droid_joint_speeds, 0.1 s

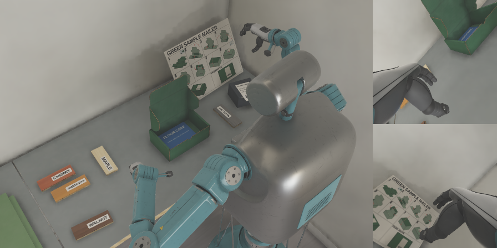R joints 38 22 12 128 25 -95 4, 523 -337 1180, 50 0 -87, 87 0 50, 72, tips 15 4 124, 21 90 125, 4 90 126. L joints -32 71 15 134 41 -53 37, 356 353 934, 0 0 -100, -99 14 0, 65, tips 15 -7 124, 21 -86 125, 4 -87 125. Torso joints 359. Base. Camera -363 713 2181, 51 -41 -75, -62 -79 1

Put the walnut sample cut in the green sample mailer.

[0.04, -0.02, -0.08, 0.01, -0.07, -0.02, 0.03, 0.26, 0.000, 0.000, 0.000, 0.000, 0.000, 0.000, 0.000, 0.000, 0.000, -0.05, -0.01, 0.05, -0.07, 0.06, 0.07, -0.07, 0.33, 0.000, 0.000, 0.000, 0.000, 0.000, 0.000, 0.000, 0.000, 0.000, 0.000, 0.011, 0.074, 0.00]
